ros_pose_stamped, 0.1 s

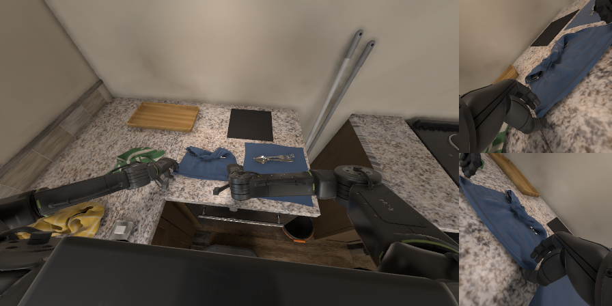R 419 30 948, 8 2 -100, 97 23 8, 24, tips 12 21 105, 18 58 105, 3 58 105, -10 58 102, -23 60 92. L 419 282 948, 8 -2 -100, -98 19 -8, 25, tips 13 -21 104, 17 -58 106, 4 -58 105, -11 -58 102, -23 -60 92. Base. Head 6 54. Camera 126 9 1541, 58 6 -81, 10 -100 0
right_pose: {position: {x: 0.4190, y: 0.0303, z: 0.9480}, orientation: {x: 0.619, y: 0.784, z: 0.034, w: 0.025}}
right_gripper: {position: 0.0236}
right_thumb: {thumb_x: 0.0125, thumb_y: 0.0214, thumb_z: 0.1047}
right_index: {index_x: 0.0176, index_y: 0.0577, index_z: 0.1053}
right_middle: {middle_x: 0.0035, middle_y: 0.0575, middle_z: 0.1054}
right_ring: {ring_x: -0.0104, ring_y: 0.0582, ring_z: 0.1023}
right_little: {little_x: -0.0233, little_y: 0.0599, little_z: 0.0918}
left_pose: {position: {x: 0.4193, y: 0.2821, z: 0.9484}, orientation: {x: -0.634, y: 0.772, z: -0.032, w: 0.027}}
left_gripper: {position: 0.0245}
left_thumb: {thumb_x: 0.0129, thumb_y: -0.0208, thumb_z: 0.1044}
left_index: {index_x: 0.0174, index_y: -0.0581, index_z: 0.1057}
left_middle: {middle_x: 0.0037, middle_y: -0.0578, middle_z: 0.1054}
left_ring: {ring_x: -0.0106, ring_y: -0.0583, ring_z: 0.1021}
left_little: {little_x: -0.0233, little_y: -0.0600, little_z: 0.0917}
base: {forward: 0.0000, left: 0.0000, turn_left: 0.000}
head: {pan: 0.100, tilt: 0.948}

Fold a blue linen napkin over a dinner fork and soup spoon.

right_pose: {position: {x: 0.4347, y: 0.0317, z: 0.9745}, orientation: {x: 0.616, y: 0.787, z: 0.034, w: 0.025}}
right_gripper: {position: 0.0259}
right_thumb: {thumb_x: 0.0122, thumb_y: 0.0201, thumb_z: 0.1047}
right_index: {index_x: 0.0176, index_y: 0.0588, index_z: 0.1053}
right_middle: {middle_x: 0.0035, middle_y: 0.0586, middle_z: 0.1054}
right_ring: {ring_x: -0.0104, ring_y: 0.0592, ring_z: 0.1023}
right_little: {little_x: -0.0233, little_y: 0.0608, little_z: 0.0918}
left_pose: {position: {x: 0.4332, y: 0.2823, z: 0.9737}, orientation: {x: -0.627, y: 0.778, z: -0.033, w: 0.026}}
left_gripper: {position: 0.0264}
left_thumb: {thumb_x: 0.0131, thumb_y: -0.0198, thumb_z: 0.1044}
left_index: {index_x: 0.0174, index_y: -0.0592, index_z: 0.1057}
left_middle: {middle_x: 0.0037, middle_y: -0.0587, middle_z: 0.1054}
left_ring: {ring_x: -0.0105, ring_y: -0.0592, ring_z: 0.1021}
left_little: {little_x: -0.0232, little_y: -0.0609, little_z: 0.0917}
base: {forward: -0.0001, left: 0.0000, turn_left: 0.000}
